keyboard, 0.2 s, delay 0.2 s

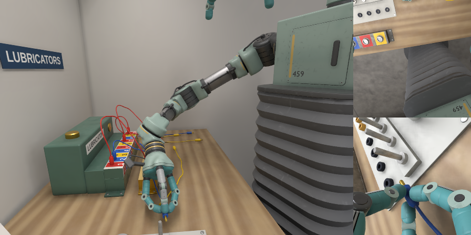R -42 340 442, 18 64 -75, -15 77 62, 11, tips 0 -17 147, 11 -1 141, -13 2 144. L 120 -134 488, 0 100 0, -40 0 92, 142, tips 0 82 147, 71 -41 147, -71 -41 147. Base. Camera 384, -1 23 97, 100 3 0

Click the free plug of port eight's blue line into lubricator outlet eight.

R> x11
